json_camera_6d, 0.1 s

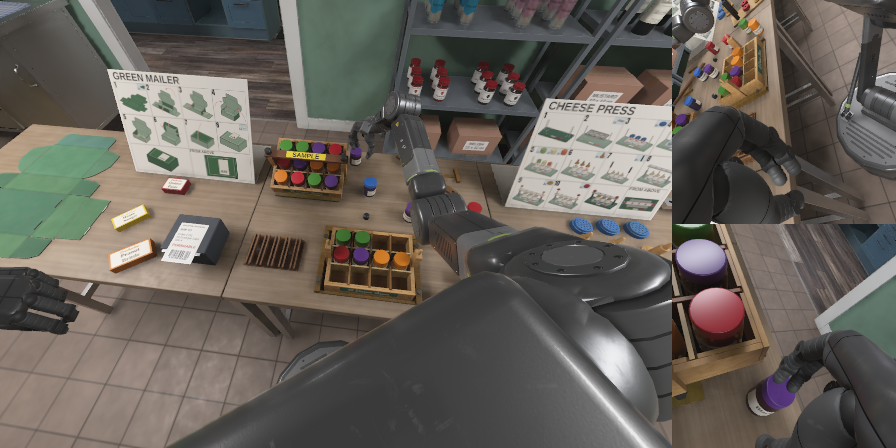R 85 -243 826, -2 55 84, -61 -67 42, 47, tips 15 16 124, 24 77 125, 6 78 126, -10 40 66, -21 39 60. L -440 156 391, 0 56 83, -99 11 -7, 10, tips 15 -34 125, 24 -60 125, 6 -59 125, -10 -40 66, -21 -39 59. Base. Head -27 56. Camera 1459, 0 -56 -83
{"right": {"position": [0.085, -0.243, 0.826], "rotation": [-0.792, 0.502, -0.347, -0.610, -0.670, 0.424], "gripper": 0.047, "thumb": [0.015, 0.016, 0.124], "index": [0.024, 0.077, 0.125], "middle": [0.006, 0.078, 0.126], "ring": [-0.010, 0.040, 0.066], "little": [-0.021, 0.039, 0.060]}, "left": {"position": [-0.440, 0.156, 0.391], "rotation": [0.131, 0.824, -0.551, -0.991, 0.109, -0.073], "gripper": 0.010, "thumb": [0.015, -0.034, 0.125], "index": [0.024, -0.060, 0.125], "middle": [0.006, -0.059, 0.125], "ring": [-0.010, -0.040, 0.066], "little": [-0.021, -0.039, 0.059]}, "base": [0.000, 0.000, 0.000], "head": [-0.472, 0.977]}

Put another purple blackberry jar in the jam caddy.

{"right": {"position": [0.071, -0.271, 0.845], "rotation": [-0.800, 0.497, -0.336, -0.600, -0.679, 0.423], "gripper": 0.047, "thumb": [0.015, 0.015, 0.124], "index": [0.024, 0.077, 0.125], "middle": [0.006, 0.078, 0.126], "ring": [-0.010, 0.040, 0.066], "little": [-0.021, 0.039, 0.060]}, "left": {"position": [-0.440, 0.156, 0.391], "rotation": [0.131, 0.825, -0.550, -0.991, 0.109, -0.072], "gripper": 0.010, "thumb": [0.015, -0.035, 0.125], "index": [0.024, -0.060, 0.125], "middle": [0.006, -0.059, 0.125], "ring": [-0.010, -0.040, 0.066], "little": [-0.021, -0.039, 0.059]}, "base": [0.000, 0.000, 0.000], "head": [-0.471, 0.976]}
